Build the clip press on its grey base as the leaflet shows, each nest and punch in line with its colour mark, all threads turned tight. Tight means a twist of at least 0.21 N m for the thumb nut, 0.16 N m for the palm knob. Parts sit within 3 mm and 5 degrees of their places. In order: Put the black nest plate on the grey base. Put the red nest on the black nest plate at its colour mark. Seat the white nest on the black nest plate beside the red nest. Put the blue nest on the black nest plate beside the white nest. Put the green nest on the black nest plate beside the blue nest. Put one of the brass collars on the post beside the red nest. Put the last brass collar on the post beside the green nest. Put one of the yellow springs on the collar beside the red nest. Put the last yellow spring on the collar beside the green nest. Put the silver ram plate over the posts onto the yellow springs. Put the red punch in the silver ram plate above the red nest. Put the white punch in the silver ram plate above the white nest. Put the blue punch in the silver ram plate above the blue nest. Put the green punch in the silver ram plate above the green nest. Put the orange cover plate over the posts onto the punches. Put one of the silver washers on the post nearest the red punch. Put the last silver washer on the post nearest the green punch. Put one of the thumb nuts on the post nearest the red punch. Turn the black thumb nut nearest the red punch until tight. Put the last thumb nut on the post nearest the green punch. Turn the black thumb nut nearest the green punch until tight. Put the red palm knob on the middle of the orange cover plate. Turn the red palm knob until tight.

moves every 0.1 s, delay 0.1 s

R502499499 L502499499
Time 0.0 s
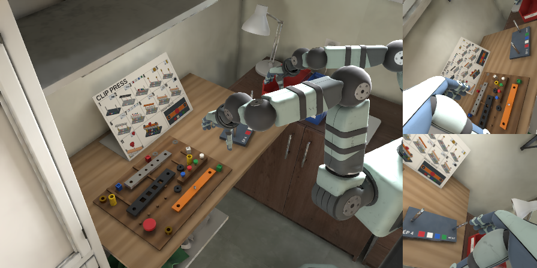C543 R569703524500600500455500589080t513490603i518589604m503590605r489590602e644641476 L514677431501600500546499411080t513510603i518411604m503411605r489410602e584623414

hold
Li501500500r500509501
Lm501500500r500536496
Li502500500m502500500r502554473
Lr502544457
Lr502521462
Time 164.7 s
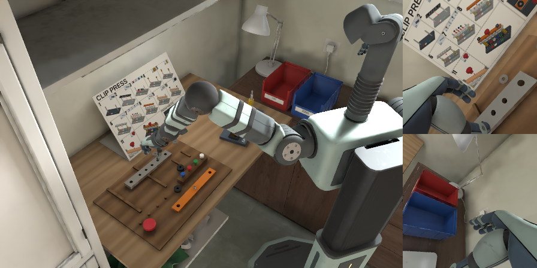C543 R670698565500600500471500596080t513490603i518589604m503590605r489590602e723661499 L452756486496600494580500440044t512489604i520432605m505432605r491466556e500651441

L497520495e493513514
L500513498e496509511
L501506500
hold
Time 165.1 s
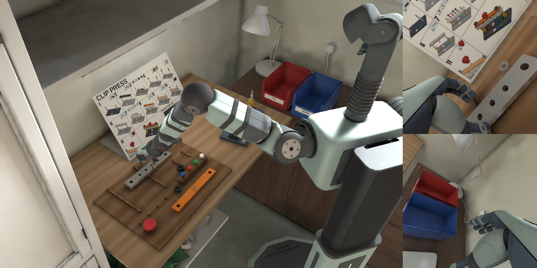C543 R670698565500600500471500596080t513490603i518589604m503590605r489590602e723661499 L449764483496600494580500439044t512489604i520432605m505432605r491466556e498656446

L501499499
hold
hold
hold
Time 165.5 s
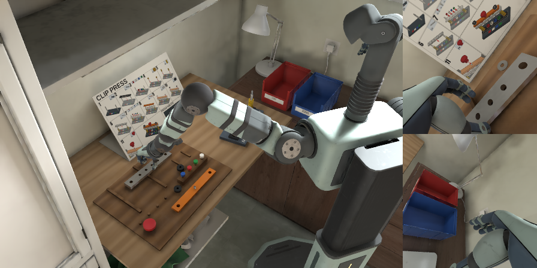C543 R670698565500600500471500596080t513490603i518589604m503590605r489590602e723661499 L449765483496600494580500439044t512489604i520432605m505432605r491466556e498656447

L501499501
L502499501
hold
hold
hold
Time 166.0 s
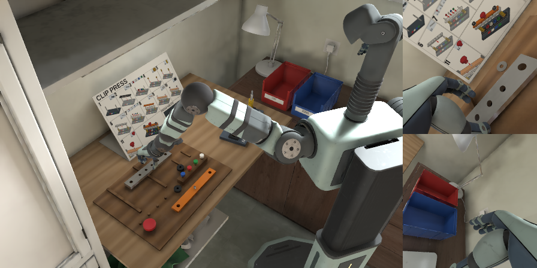C543 R670698565500600500471500596080t513490603i518589604m503590605r489590602e723661499 L449765484496600494580500439044t512489604i520432605m505432605r491466556e498656447

L501500499
L501503499
L501505499501500500500
L500505499
L500505499
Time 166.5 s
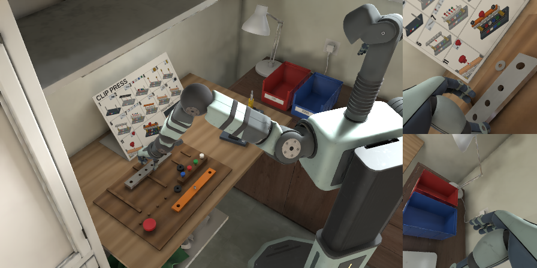C543 R670698565500600500471500596080t513490603i518589604m503590605r489590602e723661499 L449766484496600495580500440044t512489604i520432605m505432605r491466556e497657447

L500506499
L500506499
L501505500
L501505500
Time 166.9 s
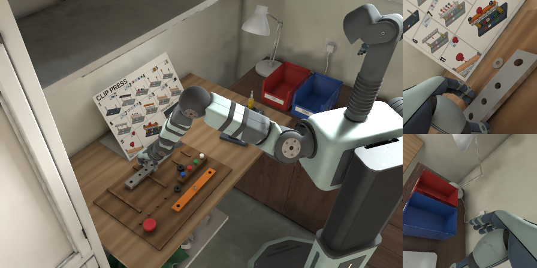C543 R670698565500600500471500596080t513490603i518589604m503590605r489590602e723661499 L449769484496600495580500440044t512489604i520432605m505432605r491466556e496659447

L501504499
L501502499
hold
hold
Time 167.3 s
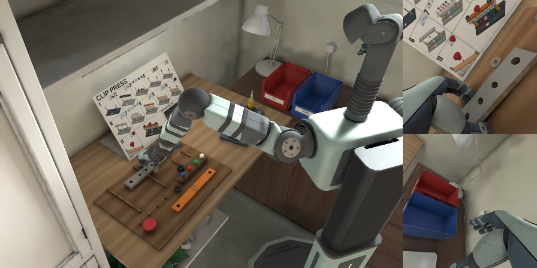C543 R670698565500600500471500596080t513490603i518589604m503590605r489590602e723661499 L449771484496600495580500439044t512489604i520432605m505432605r491466556e495661447

Lt501497500i500503500m500502500
Lt501495500i500505500m500505500
hold
Lt500496500i500505500m500505500
Lt500496500i499500500m500505500
Lm500505500
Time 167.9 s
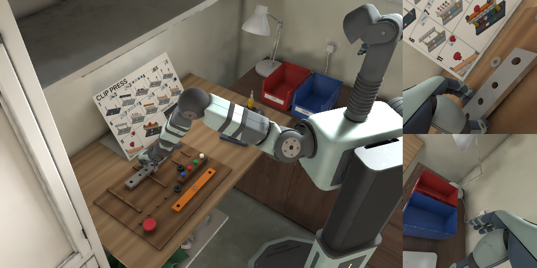C543 R670698565500600500471500596080t513490603i518589604m503590605r489590602e723661499 L449771484496600495580500439034t513484604i520437605m505438606r491466556e495661447

Lt500495499i499504499m500503499
Lt501485496i499509498m500507497r500500498
Lt502475493i499514497m499512495
Lt502475492m499513495r500500497
Lt502475492i499513497m499513496
Li499513497r500500498
L500499499r500500498
Lr500500498
hold
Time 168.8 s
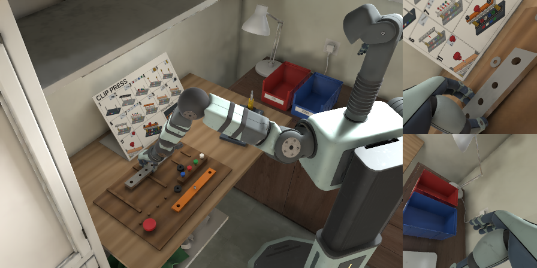C543 R670698565500600500471500596080t513490603i518589604m503590605r489590602e723661499 L449771484496600495580500439030t513482604i520439605m505439605r491466551e495661447

L500498499t502475492r500500498
L500496499
L501491499
L501483500r500499498
L503475501
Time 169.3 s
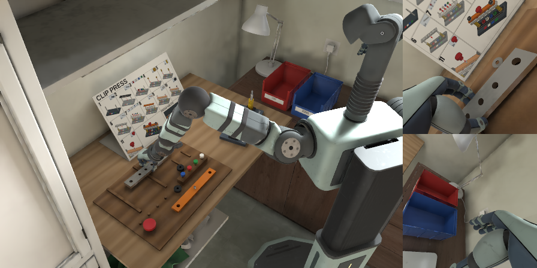C543 R669698565500600500471500596080t513490603i518589604m503590605r489590602e723661499 L449768484496600495580500440030t513482604i520439605m505439605r491466549e497658447

L507468504
L514467508e519472510
L523470514500499499500r500499499e523473519
L531475521501498499500
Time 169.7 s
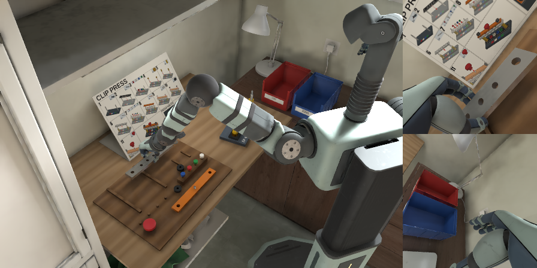C543 R670697565500600500471500596080t513490603i518589604m503590605r489590602e723661499 L453757486496600495580500440030t513482604i520439605m505439605r491465547e502650448

L539482527501498499500
L545485531501498500500
L547488531500497500500
L547488532501497499500
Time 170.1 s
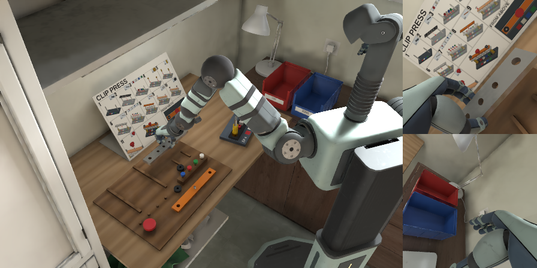C543 R670698565500600500471500596080t513490603i518589604m503590605r489590602e723661499 L472749500497600496582500443030t513482604i520439605m505439605r491464547e515639460

L547489532501498499500
L548488532501498499500
L547489531501497499500
L547488532501497499500
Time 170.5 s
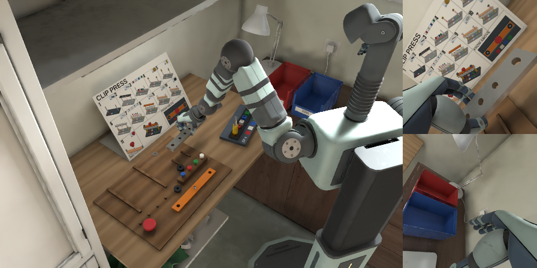C543 R670698565500600500471500596080t513490603i518589604m503590605r489590602e723661499 L489745512498600497584500446030t513482604i520439605m505439605r491464547e526636469

L547489532501497499500
L546489531
L546488531501498499500e531499514
L546488531501497499500e529501512
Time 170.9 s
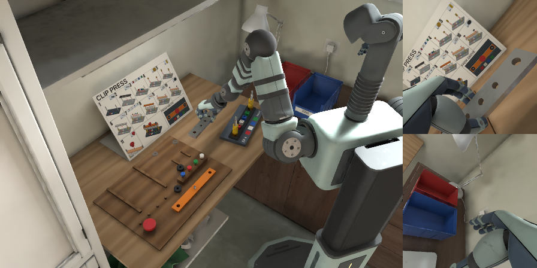C543 R670698565500600500471500596080t513490603i518589604m503590605r489590602e723661499 L511740527499600498586500449030t513482604i520439605m505439605r491464547e546633480

L545488531501497499500
L546489531501498499500
L546488532501498499500
L544490530501497499500
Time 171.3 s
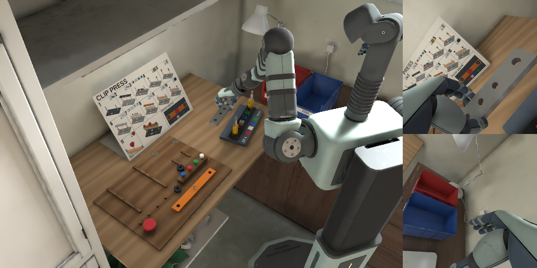C543 R670698565500600500471500596080t513490603i518589604m503590605r489590602e723661499 L529736539500600499588500452030t513482604i519439605m505439605r491464547e556634483

L539495526e521511513
L533500522501498499500e508514515
L523504516e501514515
L514506509e502512512
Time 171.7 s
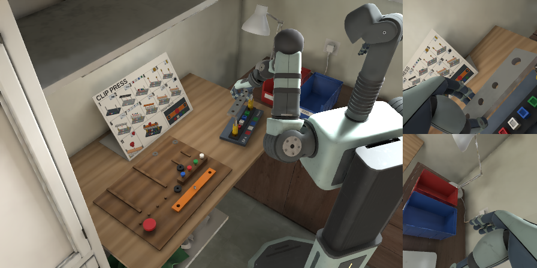C543 R670698565500600500471500596080t513490603i518589604m503590605r489590602e723661498 L544735550501600500590499455030t513482604i519439605m505439605r491464547e565638488

L506507503
L502506500
L500503499
hold
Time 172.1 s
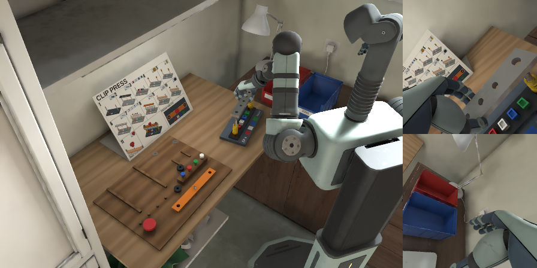C543 R670698565500600500471500596080t513490603i518589604m503590605r489590602e723661498 L547738552501600500590499456030t513482604i520439605m505439605r491464547e565641491

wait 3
L499498498
L498498497
hold
hold
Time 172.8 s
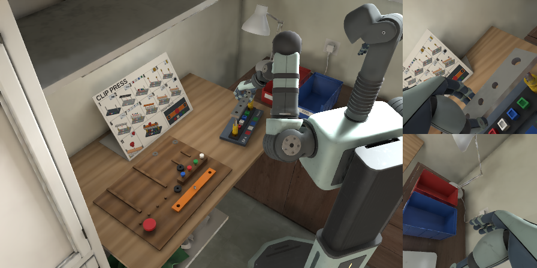C543 R670698565500600500471500596080t513490603i518589604m503590605r489590602e723661498 L547738552501600500590499455030t513482604i519439605m505439605r491464547e565641491

hold
L499500499
L499501500500499500500
L500503501
L500503500
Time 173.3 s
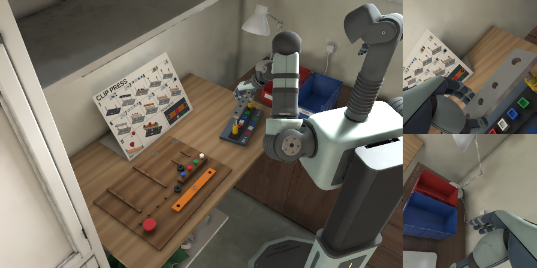C543 R670698565500600500471500596080t513490603i518589604m503590605r489590602e723661498 L547739552501600500590499456030t513482604i519439605m505439605r491464547e565642492

L499503499
L499502499
L499502498e494504505
L499503498e492505506
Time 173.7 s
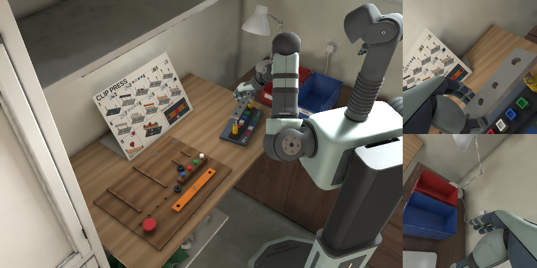C543 R670698565500600500471500596080t513490603i518589604m503590605r489590602e723661498 L547740553501600500590499456030t513482604i519439605m505439605r491464547e565643493

L499504498e493506505
L500504499e497506504
L500502499
L500501498
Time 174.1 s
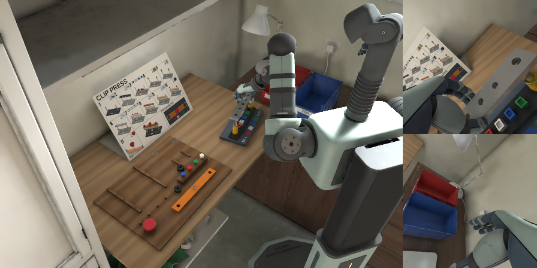C543 R670698565500600500471500596080t513490603i518589604m503590605r489590602e723661498 L547742553501600500590499456030t513482604i519439605m505439605r491464547e562645494

hold
hold
hold
L500500499
L500502499t501475492m500513496
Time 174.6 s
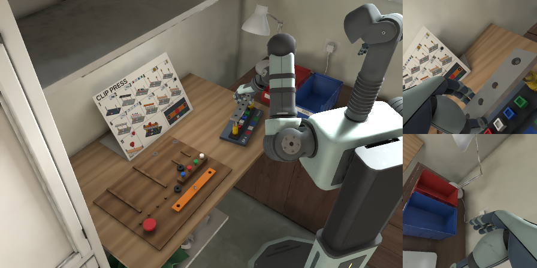C543 R670698565500600500471500596080t513490603i518589604m503590605r489590602e723661498 L547743553501600500590499456030t513482604i519439605m505439605r491464547e562645495

L500503498
L499503498501500500500
L499503498
L499502499
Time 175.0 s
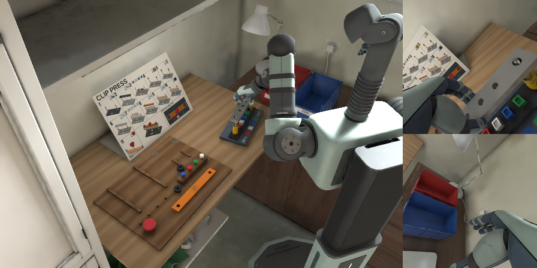C543 R670698565500600500471500596080t513490603i518589604m503590605r489590602e723661498 L547745552501600500590499456030t512482604i520439605m505438605r491464547e562646495

L499502499
hold
hold
L498502499
L498502498
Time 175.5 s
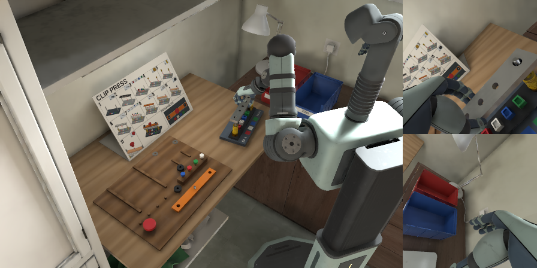C543 R670698565500600500471500596080t513490603i518589604m503590605r489590602e723661499 L547745553501600501590500456030t512482604i520439605m505439605r491464547e562647496

L499499499
L499500499
hold
hold
hold
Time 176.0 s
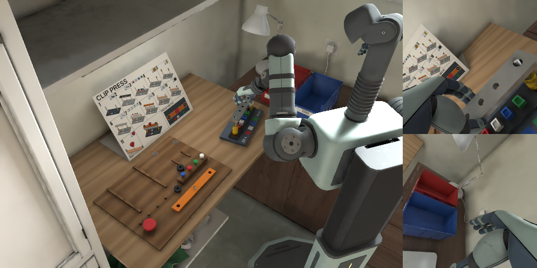C543 R670698565500600500471500596080t513490603i518589604m503590605r489590602e723661498 L546746553501600500590499456030t512482604i520439605m505439605r491464547e562647496

hold
L499499498
L499501498
L500502498t503474491
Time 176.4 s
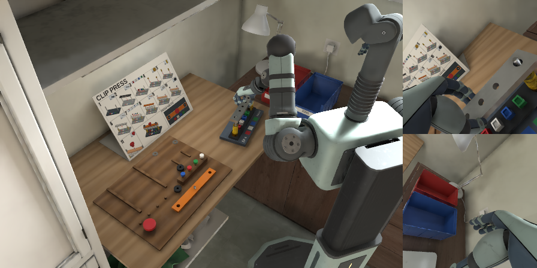C543 R670698565500600500471500596080t513490603i518589604m503590605r489590602e723661498 L547746553501600500590500456030t512482604i520439605m505439605r491464547e562647496

L501501498501499500500
L501500499
L499499500
hold
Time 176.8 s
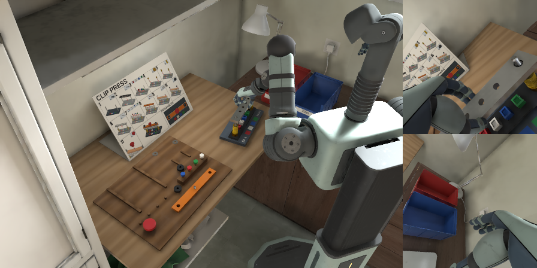C543 R670698565500600500471500596080t513490603i518589604m503590605r489590602e723661498 L547747553501600501590500457030t512482604i520439605m505439605r491464547e563647496

L498498499
L497498498
hold
L498498497500500500500
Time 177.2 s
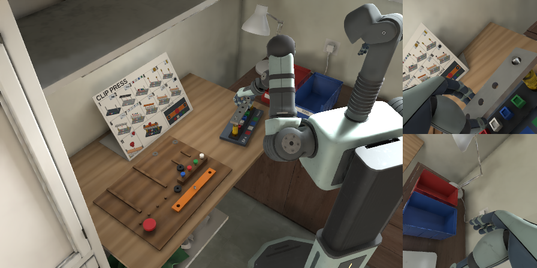C543 R670698565500600500471500596080t513490603i518589604m503590605r489590602e723661498 L547747553501600501590500457030t513482604i520439605m505439605r491464547e562647496

L499498497
L500499498
hold
L500499499
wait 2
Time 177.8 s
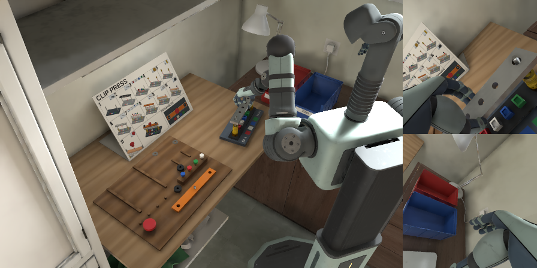C543 R670698565500600500471500596080t513490603i518589604m503590605r489590602e723661498 L547747552501600501590500457030t513482604i520439605m505439605r491464547e562647496

hold
L499501499
L499504499
L499507499
L499509498
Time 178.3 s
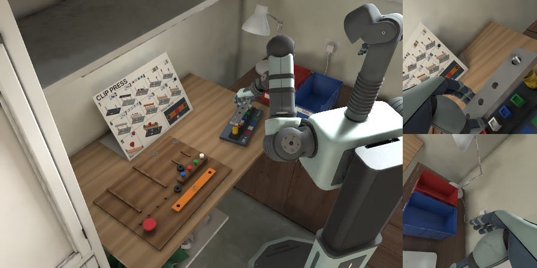C543 R670698565500600500471500596080t513490603i518589604m503590605r489590602e723661498 L547748553501600501590500457030t513482604i520439605m505439605r491464547e562648497

L499510498
L500509499
L500506499
L499503499t502480495i499510499m500510497
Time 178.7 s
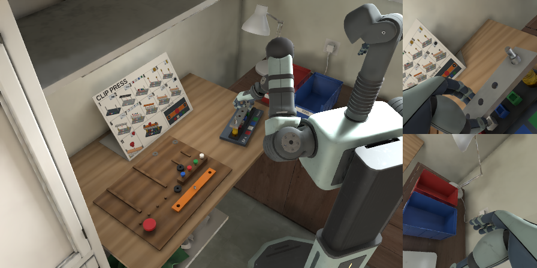C543 R670698565500600500471500596080t513490603i518589604m503590605r489590602e723661498 L547753553501600501590500457030t513482604i520439605m505439605r491464547e563651499

L499500499t501493499i500503500m500503499
Lt500501500i500500499m500499500
Li500499500
Li500499500m500499500
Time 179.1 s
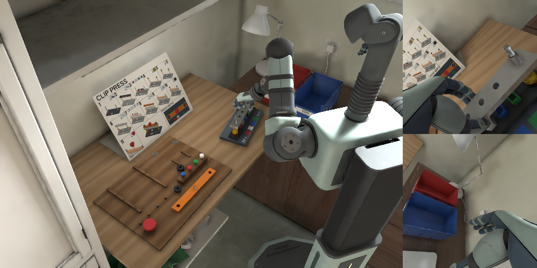C543 R670698565500600500471500596080t513490603i518589604m503590605r489590602e723661498 L547753553501600501590500457034t513484604i520437605m505437605r491464547e563651500

Lt500500499i500499500m500499500
Lt500502500i500497500m500497500
Lt500507500i500494500m500494500r500501502
Lm500496500r500502505
Lt500504500i500497500r500502505
L500500498t500501500r500501505
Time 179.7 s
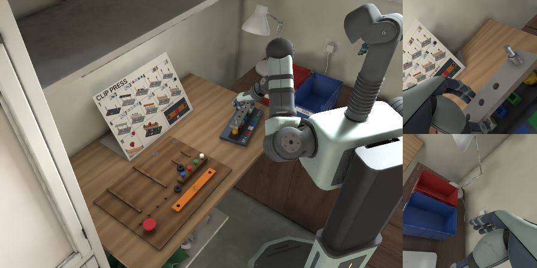C543 R670698565500600500471500596080t513490603i518589604m503590605r489590602e723661498 L547753553501600501590500457045t513490604i520432605m505432606r491466550e563651500

Lt500499500r500500504
Lr500500503
Lr500500502
hold
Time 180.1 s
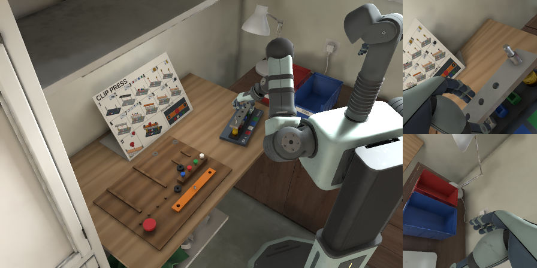C543 R670698565500600500471500596080t513490603i518589604m503590605r489590602e723661498 L547753552501600501590500457045t513490604i520432605m505432606r491466555e563651500

L499498499
L499492499
L499483499
L499470498
L498461497i500501500
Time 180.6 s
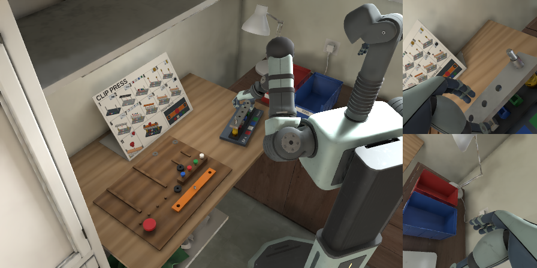C543 R670698565500600500471500596080t513490603i518589604m503590605r489590602e723661498 L547750553501600501590500457045t513490604i520432605m505432606r491466555e563649498

L494460491500502500500
L489469484500504500500t500498500i500502500m500501500
L480484474500506500500t500496500m500502499
L472498465500508500500t500490500i500504500m500505499r500500499
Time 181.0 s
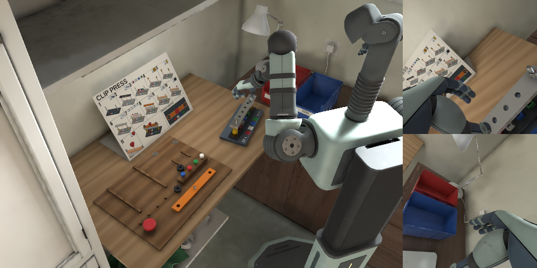C543 R670698565500600500471500596080t513490603i518589604m503590605r489590602e723661498 L544734548501600501588500453043t513489604i520433605m505433606r491466555e558637486

L468507459500510500500t500498500i500502500m500502500r500500501
L466510457500511500500t500494500i500504500m500504500r500500499
L467511456499511500500t500502500i500501500m500501500r500500501
L468510457499510500500t500500501i500501500m500501500
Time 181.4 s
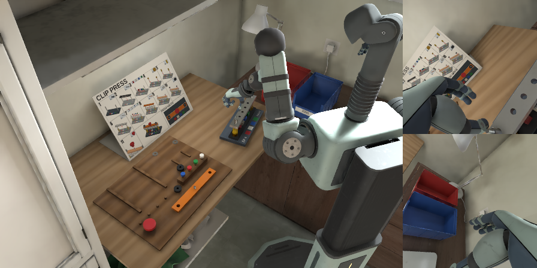C543 R670698565500600500471500596080t513490603i518589604m503590605r489590602e723661499 L532736534501600501582500443035t513484604i520436605m505436605r491466555e548633479

L467511456500510500500t500501500i500501500m500501500
L466511456500510500500t500499500i500502500
L466511456500510500500t500496499r500500499
L467510457500510500500t501491498i500504499m500503499r500500498
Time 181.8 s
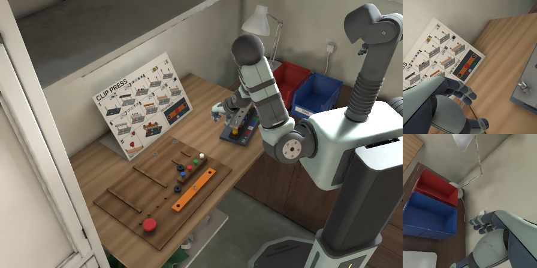C543 R670698565500600500471500596080t513490603i518589604m503590605r489590602e723661499 L519741516501600501572500431033t513483605i520438605m505438605r491466556e530632467

L472509463500509500500t500499500i500501500m500500501r500499500e453521440
L478508469499508500500t500495500i500503500m500503500r500500499e469518450
L483508473499507500500t499504501i500499501m500499501r500500501e497500476
L480508471499507501500i500500501m500501500e514487495
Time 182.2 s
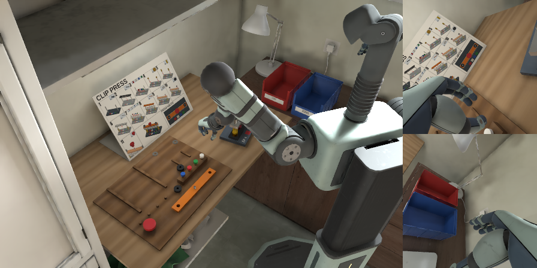C543 R669697564500600500471500596080t513490603i518589604m503590605r489590602e723661499 L506746500502600501562499421025t513478604i520441605m505440605r491466555e511639441

L474508466499508501500i500499500e513489499
L470509461500510500500t500501500i500501500m500501500e501499493
L470512460501510500500m500501500e491507492
L474517466501508500500i500501500e485513499
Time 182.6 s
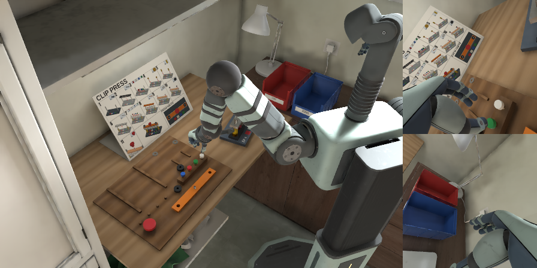C543 R670698565500600500471500596080t513490603i518589604m503590605r489590602e723661499 L497749488502600500553499415029t512481604i520440606m505440605r491466555e514636440

L483521477500505500500e482517507
L491520488500503500500e483517509
L497514496e488513509
L500508498e493508507
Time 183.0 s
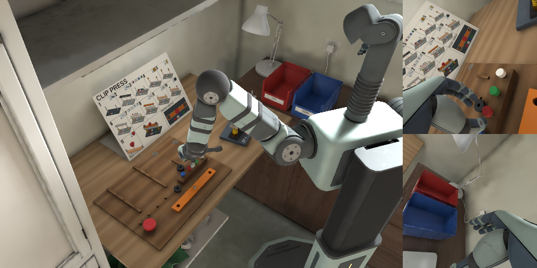C543 R670698565500600500471500596080t513490603i518589604m503590605r489590602e723661499 L489758478502600500545499411028t512481604i520441606m505441605r491466555e506644442

L501503499
hold
L501500499
hold
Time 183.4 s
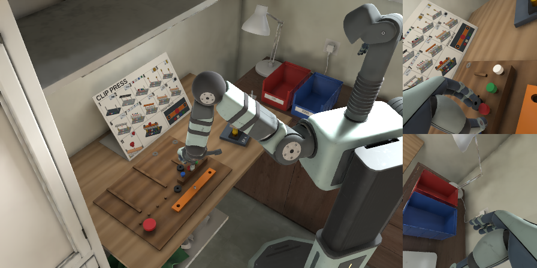C543 R670698565500600500471500596080t513490603i518589604m503590605r489590602e723661499 L489759478502600500545500411028t512481604i520441606m505441605r491466555e505645443

L501501500
L501502501
L501504502500500501500e498504508
L501504502e498505510
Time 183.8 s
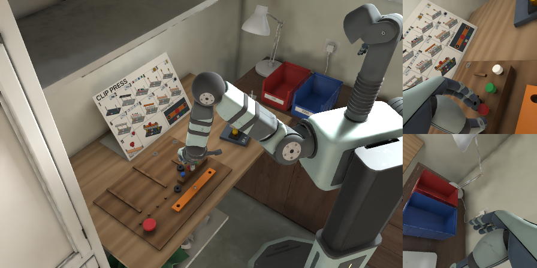C543 R670698565500600500471500596080t513490603i518589604m503590605r489590602e723661499 L489760478501600500545500411028t512481604i520441606m505441605r491466555e505646444

L501505501e497505508
L500505500e496505506
L500506499e496506506
L500505499e496506507
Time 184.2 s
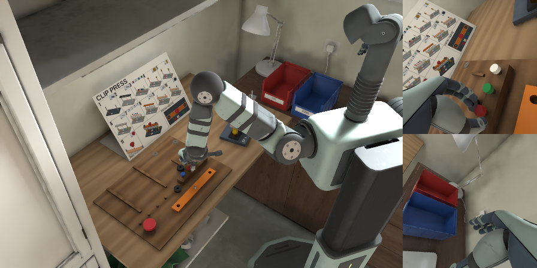C543 R670698565500600500471500596080t513490603i518589604m503590605r489590602e723661499 L489762479501600500545500411028t512481604i520441606m505441605r491466555e503648447

L501505499e497506507
L501503500e498504505
hold
L500500499
